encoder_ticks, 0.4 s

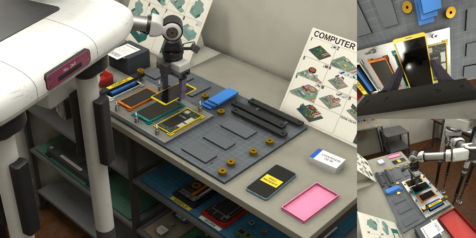R joints -53 103 96 115 81 79 -43, 688 -29 948, 1 0 -100, -29 -96 -1, 71. Torso joints 672. Base. Camera -774 -891 1929, 73 42 -54, 49 -87 -2
1442,3223,3137,3353,2965,2951,1556,71,672,0,0,2048

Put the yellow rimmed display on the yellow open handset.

1476,3224,3152,3459,2989,2922,1418,66,672,0,0,2048
